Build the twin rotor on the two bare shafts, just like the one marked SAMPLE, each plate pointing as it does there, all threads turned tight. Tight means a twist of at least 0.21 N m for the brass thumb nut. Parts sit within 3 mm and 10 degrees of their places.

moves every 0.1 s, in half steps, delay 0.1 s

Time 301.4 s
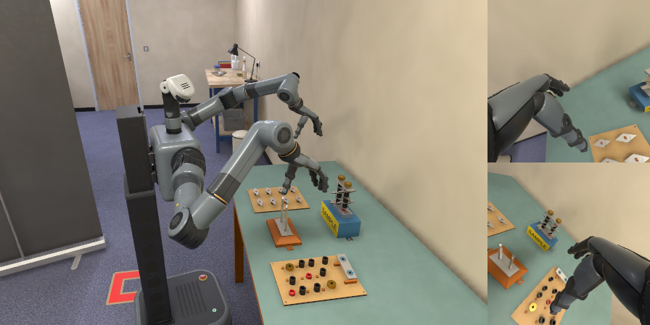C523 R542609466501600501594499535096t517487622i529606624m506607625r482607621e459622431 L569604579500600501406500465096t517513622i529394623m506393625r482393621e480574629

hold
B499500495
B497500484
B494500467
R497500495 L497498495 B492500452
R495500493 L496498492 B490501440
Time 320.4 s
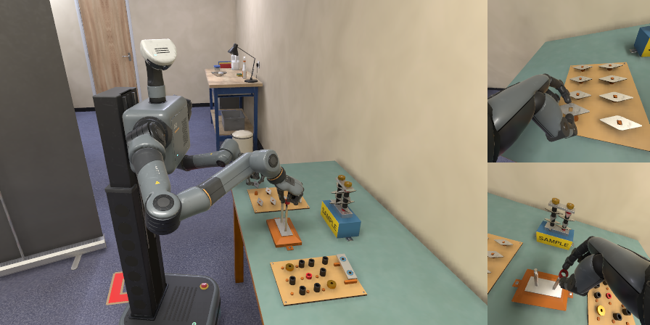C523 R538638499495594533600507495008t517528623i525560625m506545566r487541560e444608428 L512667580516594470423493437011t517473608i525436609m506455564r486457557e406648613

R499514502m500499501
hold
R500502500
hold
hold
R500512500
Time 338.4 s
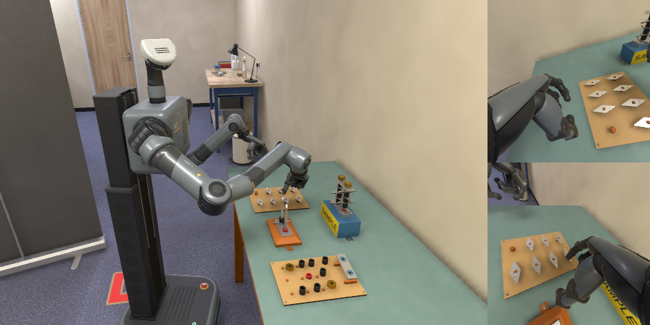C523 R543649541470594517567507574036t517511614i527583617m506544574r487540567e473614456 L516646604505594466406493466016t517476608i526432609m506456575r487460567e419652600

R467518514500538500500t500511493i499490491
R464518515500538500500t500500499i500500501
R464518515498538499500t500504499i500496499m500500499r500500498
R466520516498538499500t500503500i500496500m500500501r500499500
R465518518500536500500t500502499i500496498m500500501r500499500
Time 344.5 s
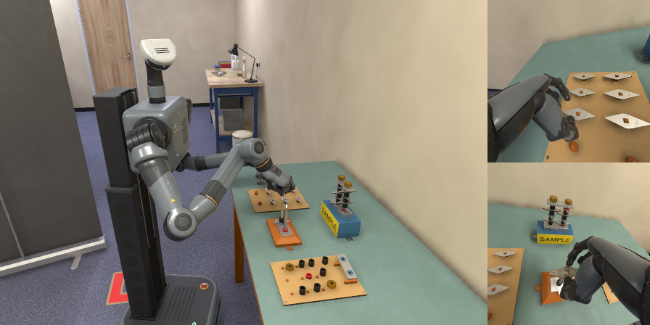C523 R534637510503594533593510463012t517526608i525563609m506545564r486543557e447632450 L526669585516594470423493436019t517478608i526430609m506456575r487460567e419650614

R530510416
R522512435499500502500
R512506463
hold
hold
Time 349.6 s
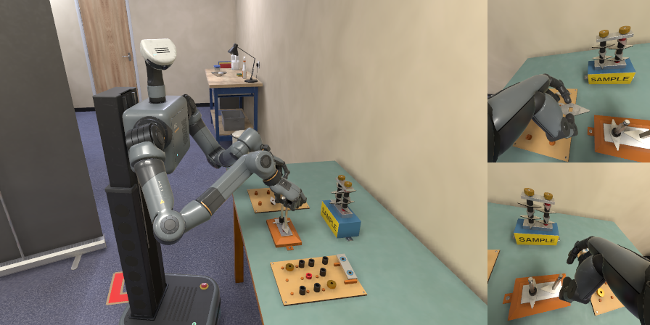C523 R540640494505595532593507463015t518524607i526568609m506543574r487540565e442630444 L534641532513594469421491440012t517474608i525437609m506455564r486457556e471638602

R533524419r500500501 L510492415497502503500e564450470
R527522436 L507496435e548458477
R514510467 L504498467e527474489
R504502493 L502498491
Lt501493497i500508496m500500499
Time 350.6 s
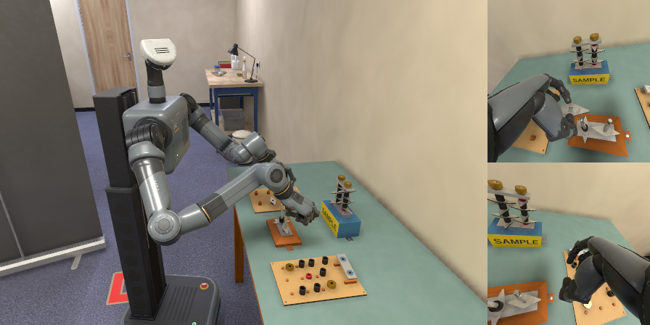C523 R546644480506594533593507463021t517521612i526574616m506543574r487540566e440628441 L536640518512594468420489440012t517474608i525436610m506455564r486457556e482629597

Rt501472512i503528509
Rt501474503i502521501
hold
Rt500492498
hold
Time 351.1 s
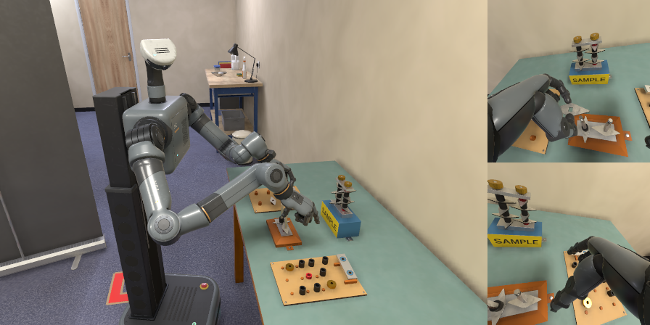C523 R546644480506594533593507463070t517487622i529605624m506543574r487540566e440628441 L536640518512594468420489440012t517474608i525436610m506455564r486457557e482629597

hold
R508510478t500504501i499492501 L496504486501502498500e508490499
R520522454500502500500t500509502i499486501 L490510474e517482496
R528534435t500514502i499485501 L494514476e515484497
R532540423t500512501i499488500 L496514483e510488500
R533540419501500498500i499488500 L498514493e509490505
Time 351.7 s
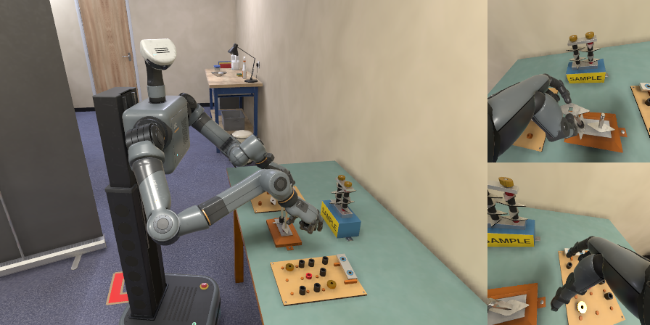C523 R551650470505594533592508463054t517497624i528590625m506543574r487540566e440627440 L535643514512594468420490441012t517474608i525436610m506455564r486457557e485626596

R532538420i499488500 L498514499e506492508
R531544422501502498500t500504498i499488500 L499510502e503498505
R530546426t500509499i499489500
R522548445t500511500i500495500 L500500500
R513542469t500511500i500496500
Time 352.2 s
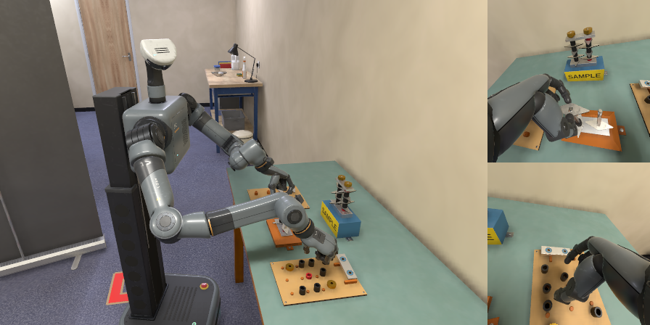C523 R561662449506594534592508462033t517508623i526572625m506543574r487540566e445625440 L535645513512594468420490441012t517474608i525436610m506455564r486457557e486625597

R505528488498502499500t500510500i500498500
Rt500509500
Rt499500500i500496499
Rt500505499i499492498m500500498r500500498
R499502502t500503500i500501500m500500501r500500501 L500502500
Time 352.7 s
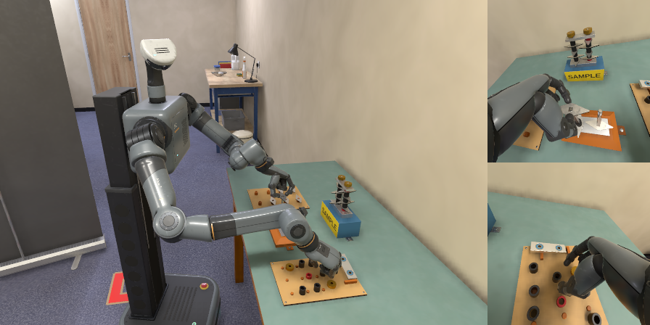C523 R562667446507594534592507462020t517519624i525568625m506543574r487540566e445625441 L535645513512594468420490441012t517474608i525436610m506455564r486457557e486625597

R502514507t500505500i500498500m500501500r500500501 L500512500
R505526512t500501500i501505501m500500501 L500524500
R505530512 L500530500
R502526510 L500532500
R499516507i500501500 L499542502
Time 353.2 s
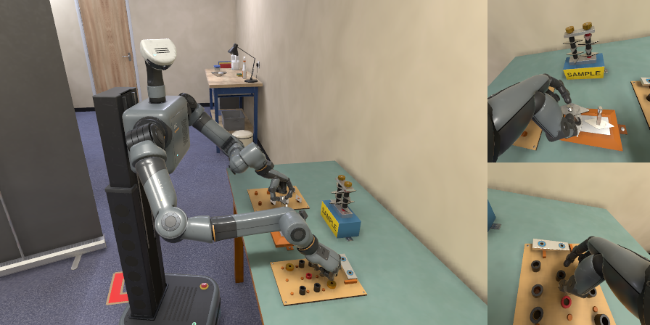C523 R563672449507594534592507462017t517523623i526569625m506544575r487540567e446627443 L535651513512594468420490441012t517473608i525436610m506455564r486457557e484627598

L499554502
L500560500e491510508
L500560500t501496498i500506497e492508506
L499546502t501497498i500505497
L499528502
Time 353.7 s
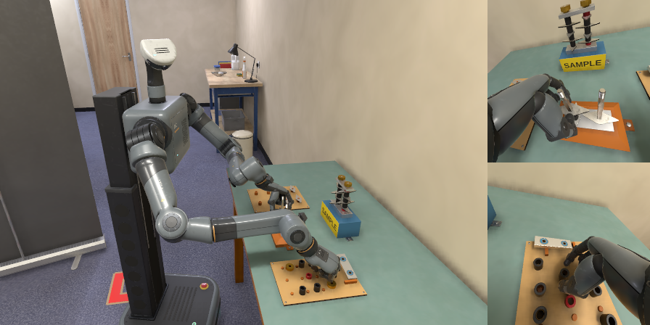C523 R563674449507594534592507462018t517523623i526570625m506544575r487540567e446628443 L535666513512594468420490441012t517473608i525436610m506455564r486457557e481630599

L500512500
hold
hold
R502502501t500502500i500498500 L500496500t501498499i500504499
Rt500504500i500496500 Lt500499500i500501500
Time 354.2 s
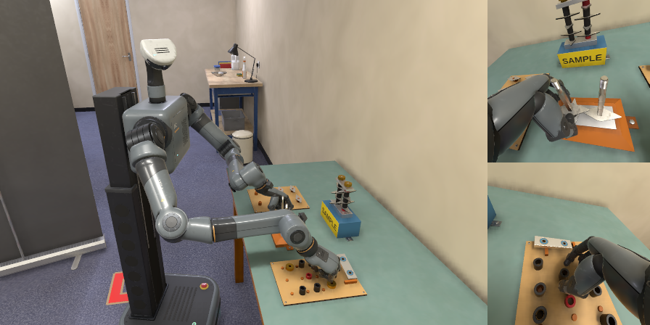C523 R563674449507594534592507462017t517523623i526569625m506544575r487540567e446628443 L535668513512594468420490441012t517473608i525436609m506455564r486457557e481630599

R500502500 Lt500501500i500499500
R500500500t500504500i500496500 L500494500t500502500i500498500
Rt500503500i500496500 L500470500t500503500i500497500
Rt500503500i500496500 L500442500t500502500i500496500m500501504r500501503
Rt500503500i500496500 L500418500m500501507r500502506e519480492
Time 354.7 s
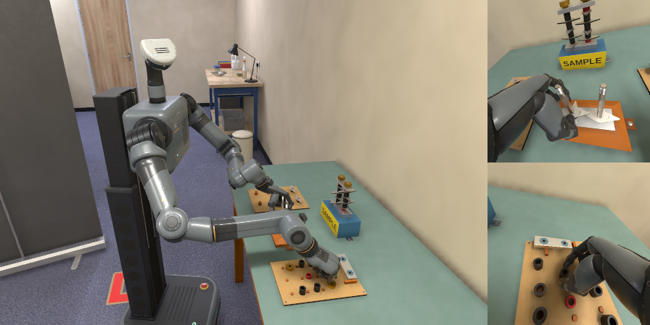C523 R563674449507594534592507462009t517528623i525563625m506544575r487540567e446628444 L535661513512594468420490441015t517476608i526433610m506455565r486457558e482629599

R500496500t500503500i500496500 L500406503m500501508r500502507e524474494
R500484500t500499500i500499500 L507410516501502498500t500499500m500500506r500501506e522476505
R500468500t500503499i500496498r500500499 L518430535501506498500i500500499m500500504r500501504
R500454503t501507498i500493497m500500497r500500497 L531474560500516500500
R500448503t501510497i499491497 L540518577500524500500
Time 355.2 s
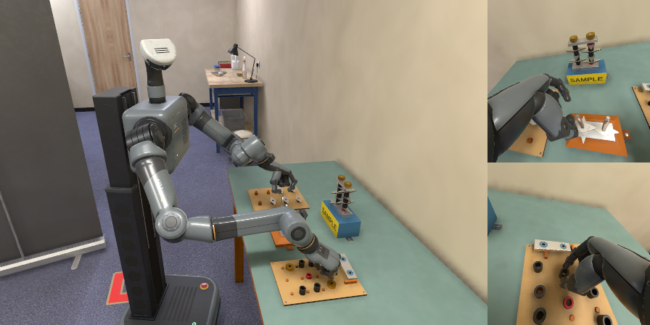C523 R563668449507594534592507462006t517529623i525560624m506544574r487540566e446626442 L538642520511594468416491446015t517475608i526432609m506456574r487460566e486624605

R502464501i499493498m500500497r500500497 L544538585498528499500e481498601
Rt501509498i499492498m500500497r500500497 L544542585498528499500e477492600
Rm500500497r500500497 L545540584500528497500
Ri499491497m500500497r500500497 L545540584501528498500
Rm500500497r500500497 L545540584500528500500
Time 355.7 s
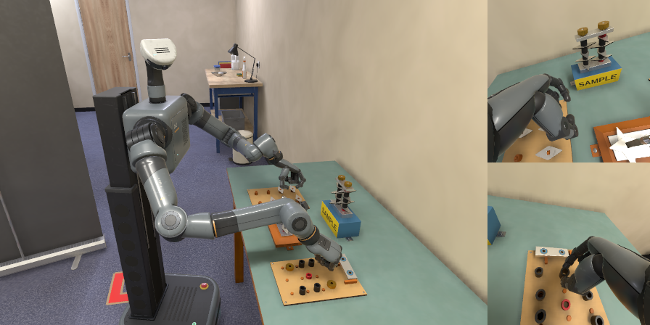C523 R563664449507594534592507462005t516531623i525561625m506544569r487540561e446625441 L550653544503594466405492470015t517475608i526432609m506456574r487460566e479622630

L543542583498528499500e472478568
Rm500500497r500501497 L543544583500528497500e476474561
L542544578500528497500
L531546557498524499500
Rt503509498m500501498r500501499 L519546534498518499500
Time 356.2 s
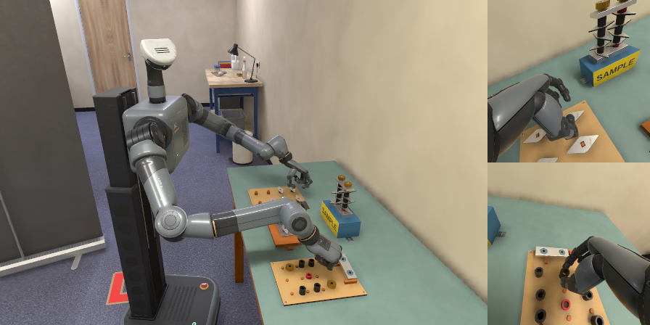C523 R563664449507594534592507462005t516530623i525560624m506544565r487541557e446625441 L561665564494594466400493496015t517475608i526432609m506456574r487460567e474617644

L509528515
L502508504
hold
hold
hold
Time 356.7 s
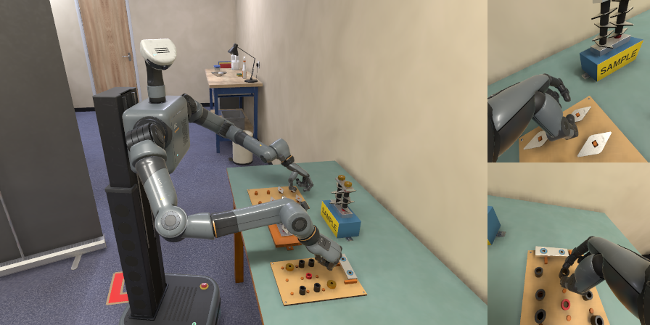C523 R563664449507594534592507462006t517530623i525560624m506545564r487542557e446625441 L562669566494594466400493500015t517475608i526432609m506456574r487460567e473617644

R489486522500494500500 L498520496502502501500t500503499i500498500
R479470547500490500500 L496536492
R474458566500486500500 L495536491t500502500
R468452577499482502500e488496490 L495530491
R467450581500482503500e492494491 L497520495
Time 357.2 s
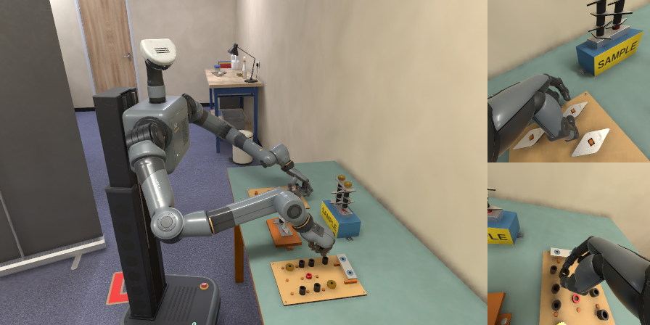C523 R557655462504594533596507471006t517530623i525560624m506545564r487542557e443625440 L561676564493594467400492501018t517478608i526430609m506456574r487460567e473620642

R465452583500482503500e497496495
R465450583502482501500
R468450583502482501500
R468450583500482503500 L500498500
R468450580500482503500
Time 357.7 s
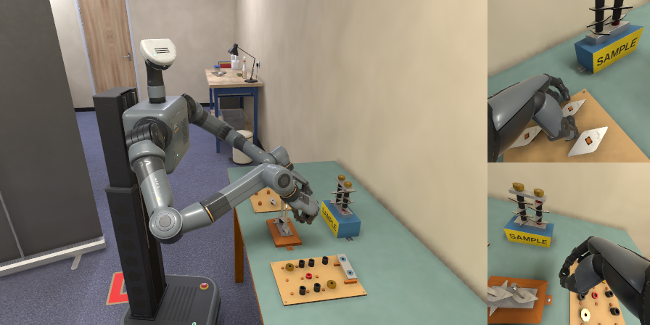C523 R547641485497594533599508487006t517530623i525560624m506545564r487542557e443625439 L561677564493594467400493501018t517478608i526430609m506456574r487460567e473621641

R472458568502486501500
R478468552502488501500
R488482527
R498494509
hold
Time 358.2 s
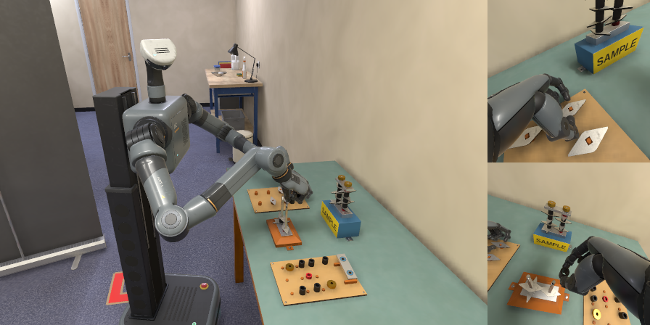C523 R541634496494594533600508496006t517530623i525560624m506545564r487542557e446624440 L561677564493594467400493501018t517478608i526430609m506456574r487460567e473621641

hold
R488504508t503511497i499490496r500501500 L500502500t500497500i500502500
R478508518501500498500t503514496i499487495 L498502499t500495500i500505500
R479512516
R487512510501500498500t503515496i499487495 Li500505500
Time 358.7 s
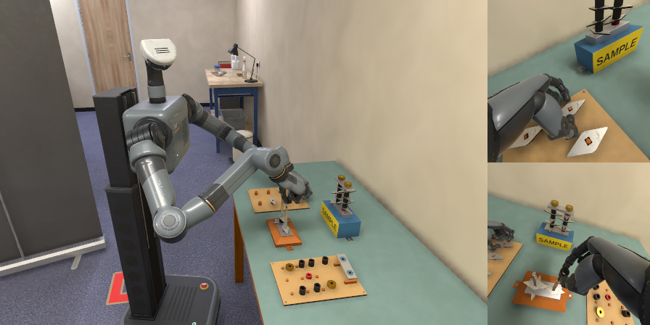C523 R538636499494594534600508496005t517531623i525560624m506545564r486543557e444626441 L561678564493594467400493501012t517474608i526434609m506456574r487460567e473621641

R493514505t503510497i499491497 Lt500498500i500505500
R499516502t502505499i499495499 Lt500501500i500500501
R500510500 Lt501499499i500503499r500500499
L500502500m500500498r500500498
Lt501496498i500505498m500500497r500500497
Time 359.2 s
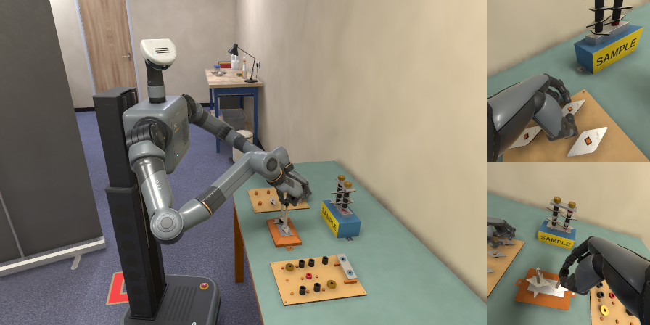C523 R537639499495594534600507496006t517530623i525561625m506545564r486543557e442627441 L561678564493594467400493501011t518474608i526436609m506456574r487460566e473621641

L500500500r500500497
L500494500t500495498i500506498m500500497r500500497
L500486500m500500497r500500497
L500474500t500496499i500505498m500500497r500500497
L500468500m500500497r500500497
